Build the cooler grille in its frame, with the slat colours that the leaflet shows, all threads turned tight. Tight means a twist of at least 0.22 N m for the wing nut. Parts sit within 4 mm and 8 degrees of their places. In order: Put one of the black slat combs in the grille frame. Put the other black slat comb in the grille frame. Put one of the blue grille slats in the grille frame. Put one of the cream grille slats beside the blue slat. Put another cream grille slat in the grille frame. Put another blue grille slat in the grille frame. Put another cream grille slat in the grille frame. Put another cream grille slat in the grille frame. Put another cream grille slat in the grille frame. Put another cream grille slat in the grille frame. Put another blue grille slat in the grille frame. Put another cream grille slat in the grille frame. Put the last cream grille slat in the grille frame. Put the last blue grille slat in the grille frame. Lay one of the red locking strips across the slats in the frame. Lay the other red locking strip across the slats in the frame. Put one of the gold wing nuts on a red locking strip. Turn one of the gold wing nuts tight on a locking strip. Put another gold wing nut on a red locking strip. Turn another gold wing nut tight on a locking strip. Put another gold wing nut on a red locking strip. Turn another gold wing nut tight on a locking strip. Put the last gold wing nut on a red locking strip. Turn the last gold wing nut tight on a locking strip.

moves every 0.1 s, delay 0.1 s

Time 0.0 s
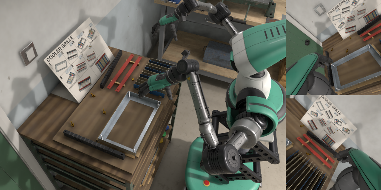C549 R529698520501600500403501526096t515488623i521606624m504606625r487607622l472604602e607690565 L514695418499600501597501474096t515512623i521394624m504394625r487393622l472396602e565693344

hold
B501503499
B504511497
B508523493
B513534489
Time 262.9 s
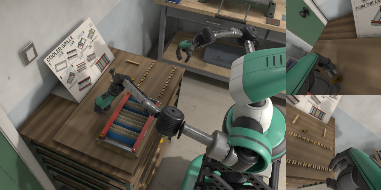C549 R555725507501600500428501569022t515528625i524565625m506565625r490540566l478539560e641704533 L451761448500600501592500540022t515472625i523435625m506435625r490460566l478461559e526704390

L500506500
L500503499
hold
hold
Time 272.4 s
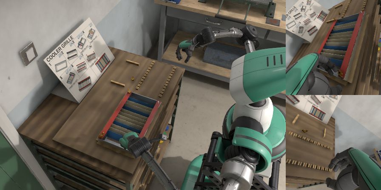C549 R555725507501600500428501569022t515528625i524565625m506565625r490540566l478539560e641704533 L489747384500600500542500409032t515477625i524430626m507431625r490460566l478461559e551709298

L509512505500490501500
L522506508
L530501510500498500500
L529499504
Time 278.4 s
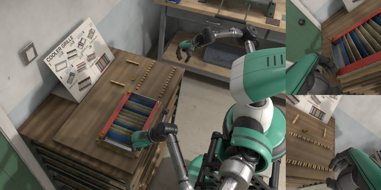C549 R555725507501600500428501569022t515528625i524565625m506565625r490540566l478539560e641704533 L496747386500600501598500480031t515477625i524429626m506432625r490460566l478461559e548708300

L493513498500490500500
L501512510500490500500
L505506523499494501500
L508501530e477489522
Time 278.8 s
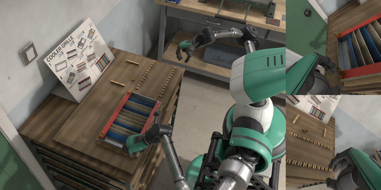C549 R555724507501600500428501569022t515528625i524565625m506565625r490540566l478539560e641704533 L492752385500600501600500494032t515477625i524429626m507430626r490460566l478461559e545708302

L514498526500500500500e483489519
L520498515
L522498503m500502499
L521496495m500505498
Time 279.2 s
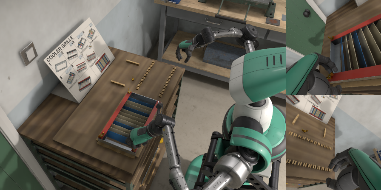C549 R555725507502600499428501569022t515528625i524565625m506565625r490540566l478539560e641704533 L497752394499600500600501497035t515477625i524429626m507425627r490460566l478461559e539705309

L514497494m499506498
Lm499507498
hold
L499500499m500501500
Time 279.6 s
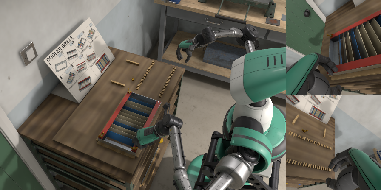C549 R555724507501600500428501569022t515528625i524565625m506565625r490540566l478539560e641704533 L503751393499600500600501496032t515477625i524429626m506431625r490460566l478461559e540705307

L499498499m500498501
L496493495500498500500
L490488491500497500500m500497501
L483490486500494500500
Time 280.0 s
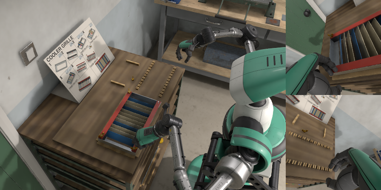C549 R555725507501600499428501569022t515528625i524565625m506565625r490540566l478539560e641704533 L502750392500600500600500497032t515477625i524429626m506431625r490460566l478461559e541705307

L479495482500491500500
L482504481500490500500
L487510484500490500500
L493513496500490500500
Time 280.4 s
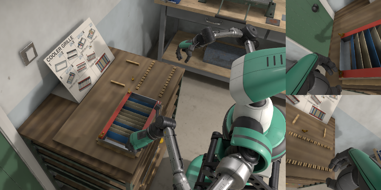C549 R555725507501600500428501569022t515528625i524565625m506565625r490540566l478539560e641704533 L494749385500600501600500510033t515477625i524429626m506429626r490460566l478461559e543707304

L497511510500490500500
L500506524
L501500531e478489527
L508498528500500501500e483489524
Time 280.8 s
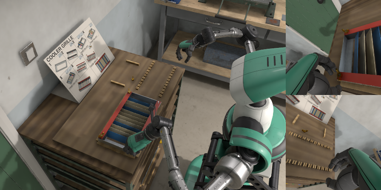C549 R555725507501600500428501569022t515528625i524565625m506565625r490540566l478539560e641704533 L493752388500600501598500521033t515477625i524429626m506429626r490460566l478461559e538706309

L515498519
L521498507500500500500m500502499
L521496499m500505499
L512490493500499499500m500508498
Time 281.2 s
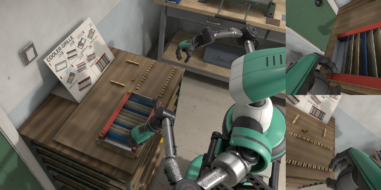C549 R555725507501600500428501569022t515528625i524565625m506565625r490540566l478539560e641704533 L497752396499600500598501521035t515477625i524429626m506424627r490460566l478461559e533703316

L500487488500497500500m500508498
L490489482500494500500m500506498
L484495477500491500500m500501500
L486503477500490500500m500498501
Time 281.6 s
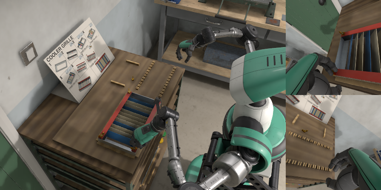C549 R555725507501600499428501569022t515528625i524565625m506565625r490540566l478539560e641704533 L498748392499600500597500525031t515477625i524429626m507432624r490460566l478461559e535703313

L491510481500490500500
L495513495500490500500
L495512509500490500500
L494506523m500499500e481493527
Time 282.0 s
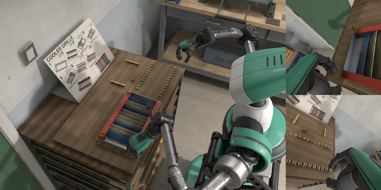C549 R555725507501600500428501569022t515528625i524565625m506565625r490540566l478539560e641704533 L494751385500600501592500539032t515477625i524429626m507430625r490460566l478461559e537705311

L493500530e481491530
L501497528500500500500e485492526
L511498521i500501500e490494520
L518497512
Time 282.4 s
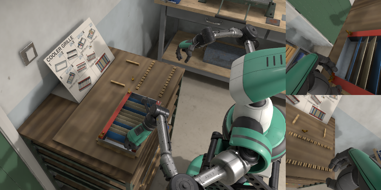C549 R555725507501600500428501569022t515528625i524565625m506565625r490540566l478539560e641704533 L493752396500600500590500544034t515477625i524429626m506426626r490460566l478461559e529701323

L520496504m500505499
L513491496500499500500m499507498
L503487488500497500500m499508498
L495489479500494500500m499506498
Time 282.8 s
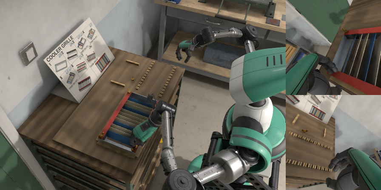C549 R555725507501600499428501569022t515528625i524565625m506565625r490540566l478539560e641704533 L498750397500600501589500545033t515477625i524429626m507429625r490460566l478461559e529701322

L491495473500491500500m500502500
L492503474500490500500m500498501
L495509480500490500500
L496513494499490500500
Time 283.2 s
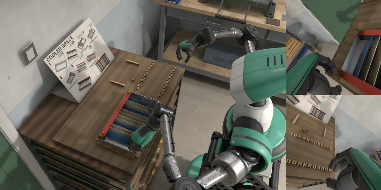C549 R555725507501600500428501569022t515528625i524565625m506565625r490540566l478539560e641704533 L495749387500600501583500555032t515477625i524429626m506431625r490460566l478461559e533703316

L494512507499490500500t500496500i500504500m500503500
L493506513500493500500t500494500i500506500m500505500
L493500512t500494500i500506500m500505500
L493498510t500495500i500507500m500505500e495494511
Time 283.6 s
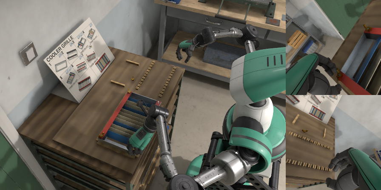C549 R555725507501600500428501569022t515528625i524565625m506565625r490540566l478539560e641704533 L493753388500600500577500564026t515474625i524432626m506433625r490460566l478461559e530703321

L494499508t500495500i500502500m500505500
L497499500t500496499i500504499m500502499
L500500492t501486495i499509497m500505497r500500498l501500498
L501499491t502478491i498514495m500509495r500500497
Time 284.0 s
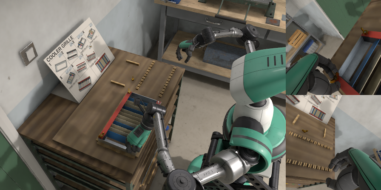C549 R555725507501600500428501569022t515528625i524565625m506565625r490540566l478539560e641704532 L491752390500600500576500565016t515468624i524435626m506439625r490460566l478461559e529702323

Lr500500497l501499497
Lt501488495i499506498r500500497
Lt500489495r500500497l500500498
L499500499500502500500i499505499m500502501r500500497l500500498
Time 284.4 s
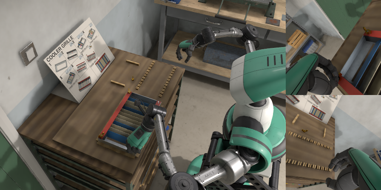C549 R555725507501600499428501569022t515528625i524565625m506565625r490540566l478539560e641704533 L492752388500600501576500565000t518456620i522445623m506447621r490460562l479460556e530702321

L499500499500510500500t499494498i500503499m500500501r500500497l500500498
L499500499500520500500t499498500i500501500m500498502r500499497l500499498
L498500498500533500500t498502501i500499501m500496502l500499498
L498501498500544500500i500500501m500498502r500499498l500499498
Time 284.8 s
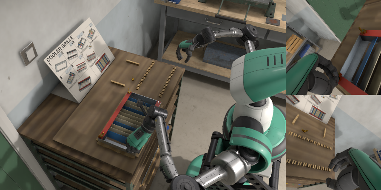C549 R555725507501600499428501569022t515528625i524565625m506565625r490540566l478539560e641704533 L491752388500600501584500554000t518457621i523445623m506447622r490460559l479460553e532703318

L498501499500549500500t497502501m500498501r499499499
L499501499500550500500t496503501i501499500m500499501r499499500l500500501
L499502499500550500500t496504502m500498501r500499502
L499502500501549500500r500500503l501501503
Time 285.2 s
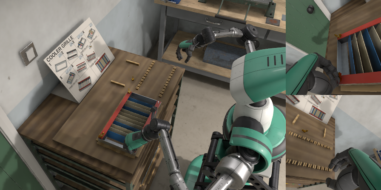C549 R555725507501600499428501569022t515528625i524565625m506565625r490540566l478539560e641704533 L490752388500600500599500484001t520459622i523443625m506444624r490458557l478459552e545709302

L499502500501544500500t495505502i501500501r500501503l501501503
L499502500501539500500r500501503
L500502500501537500500t494505501m500499500r500501503l500501502
L500503500501536500500
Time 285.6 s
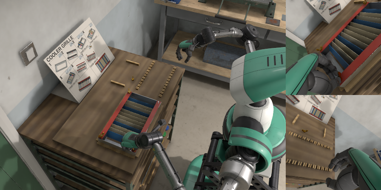C549 R555725507501600499428501569022t515528625i524565625m506565625r490540566l478539560e641704533 L490751388500600500577500436003t522460623i523441626m506443625r490459561l479460555e550710299

L501503501500535500500l500500502
L501503501500535500500r500500501e490496506
L502503500500536500500r500500501
L502503500500535499500r500500501
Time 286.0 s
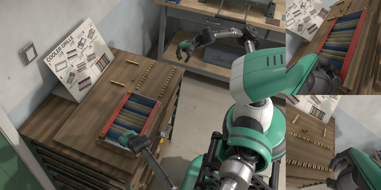C549 R555725507501600500428501569022t515528625i524565625m506565625r490540566l478539560e641704533 L489751389499600500533501406005t524461623i523441626m506442625r490460563l478460558e547709301

L502503500500527499500
L502503499500519499500t490505501i501500499m500498500
L503503499500514500500
L503503499500513500500
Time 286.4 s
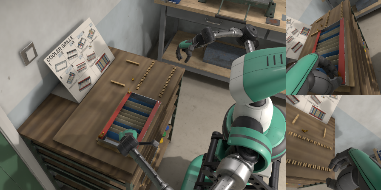C549 R555725507501600499428501569022t515528625i524565625m506565625r490540566l478539560e641704533 L489751389499600501502501400005t526461623i523440626m506441625r490460564l478460558e543709304

L503502499500513499500t489503501m500501500
L503502499500513499500t490499500i501503499m500503499r500500499
L503502499500513499500t490495499i501505498m500504498r500500497l501500498e493496507
L503502499499513500500m500503499
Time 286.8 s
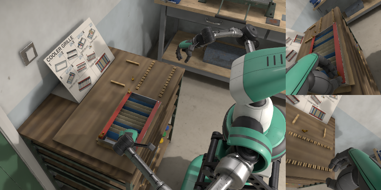C549 R555725507501600499428501569022t515528625i524565625m506565625r490540566l478539560e641704533 L489751389499600501485501401004t527461622i522440625m506442624r490460564l478460558e540708307

L503502499499514500500t490497500i501505499r500500497l501499498
L504502498500514499500t489500500i501504499r500500497l500500498
L504502498500513499500t489502501m500499501l500500498
L501499499500496500500t488503501i501503499m500498501r500499498l500500498
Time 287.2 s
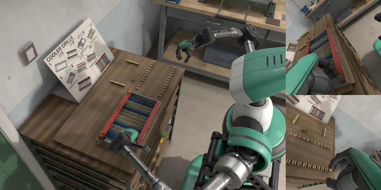C549 R555725507501600499428501569022t515528625i524565625m506565625r490540566l478539560e641704533 L489751390499600501470500404001t527458622i522440625m506444623r490460560l479460555e538708309

Ll500499499
hold
hold
hold
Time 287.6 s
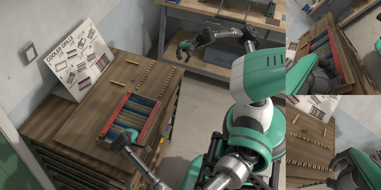C549 R555725507501600500428501569022t515528625i524565625m506565625r490540566l478539560e641704533 L489751390499600501475501403002t526458622i522440625m506442624r490459558l478459553e539708308

R494503500500498500500 L503501498500493500500t492504501i501502500r500499501
R486507500500495500500 L504502496500486500500t491507502i501499500m500497500r500500502l501501502
R472514501500490500500 L504502496500482500500t491511502i502495500m500494501r500501506l500501504
R461519501500487500500 L503501497500483499500t490513503i502494500m500493501
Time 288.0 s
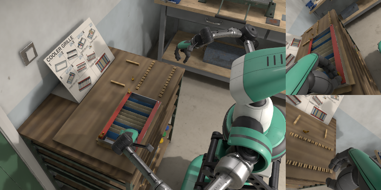C549 R551727507502600499424502566022t515528625i524565625m506565625r490540566l478539560e638704533 L489752389499600501488501401003t524458622i522440625m506441624r490459560l479460554e542709305

R453523502500484501500 L503499498500489499500t490515503r500501505l500500503
R451524502500483501500 L501495497500495500500t490516502i501496500r500500502
R450526502500483501500 L499487498t491513501i501499500r500500501
R449525502500483501500e469503496 L496478498t497504500l500500501
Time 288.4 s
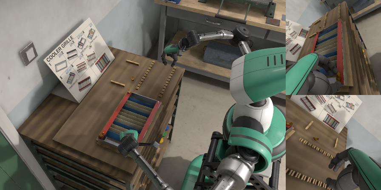C549 R535735508502600499413502550022t515528625i524565625m506565625r490540566l478539560e630706533 L490751389499600501502501400023t515472624i524432626m506435625r490460566l478460558e544709303

R449525503500483501500 L488473495500502500500t502498500i500502500
R450525503500483502500 L479471492501503500500t503495500l500501501
R450527503500483502500 L470472489501503499500
R449525503500483502500 L465472487502503499500t501498500
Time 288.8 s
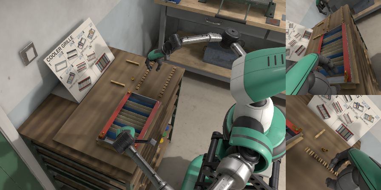C549 R512747509501600500403502525022t515528625i524565625m506565625r490540566l478539560e613710529 L484740386499600502499502400023t514473624i524434625m506435625r490460566l478461559e540706307

R450524502500484501500 L462472485502504499500e481486522
R455522502500485501500 L462472485502504499500
R466517502500489501500 L463472486501504500500
R479511502500493502500 L467474487501503500500
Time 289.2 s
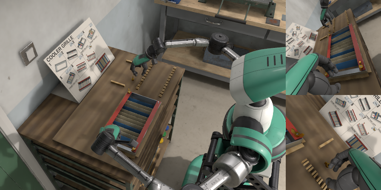C549 R494755510501600500400501505022t515528625i524565625m506565625r490540566l478539560e601713524 L470729381501600504494505400022t515472624i524434625m506435625r490460566l478461559e535702314

R490505500501496502500 L475480490501502500500
L485487493500501500500
R500499500 L493494496
hold
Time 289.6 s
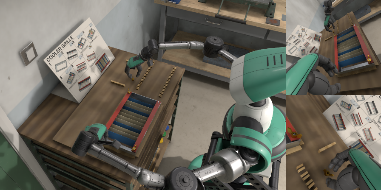C549 R488758510500600500400500498022t515528625i524565625m506565625r490540566l478539560e596715521 L459721376502600506491506401022t515472624i524434625m506435625r490460566l478461559e528698326

L500500499500500500500
L500500500
hold
hold
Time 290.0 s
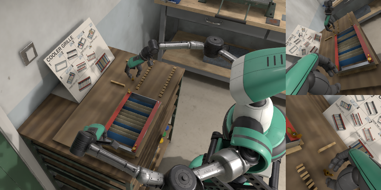C549 R488758510500600500400500498022t515528625i524565625m506565625r490540566l478539560e596715521 L459721376502600506491506401022t515472624i524434625m506435625r490460566l478461559e528698326

R499500500500501500500
R498502500
R497505499499501500500
R497508499499502499500e495499497
R497510499
